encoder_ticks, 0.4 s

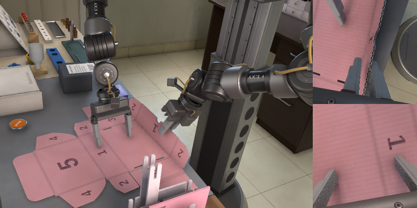R joints 62 4 -123 64 -29 -4 69, 479 -4 17, 4 34 -94, 99 -13 0, 96. L joints 43 33 -100 106 -25 -43 28, 356 95 58, 23 -37 -90, -95 11 -29, 14. Torso joints 898. Base. Camera 962 666 668, -59 -61 -53, -76 65 10
2758,2091,651,2779,1717,1998,2833,96,2536,2428,915,3253,1760,1559,2367,14,898,0,0,2048

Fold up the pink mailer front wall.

2752,2084,647,2763,1719,2006,2825,96,2545,2378,938,3117,1652,1693,2428,14,897,0,0,2048
